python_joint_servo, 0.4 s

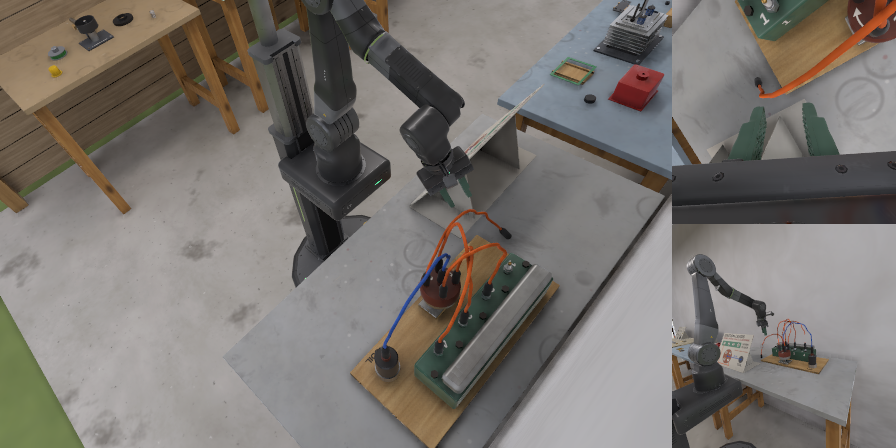R joints -1 16 96 17 50 18, 510 0 1135, 32 23 -92, -38 -86 -35, 35. Torso joints 530. Base. Camera 873 -585 1976, -50 32 -80, 68 72 -14
arm.servo_j([-0.026, 0.275, 1.675, 0.298, 0.877, 0.323])
arm.gripper.move(0.035)
torso.move(0.530)
base.move(0.000, 0.000, 0.000)

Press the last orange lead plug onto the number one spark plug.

arm.servo_j([-0.212, 0.314, 1.655, 0.101, 0.847, 0.903])
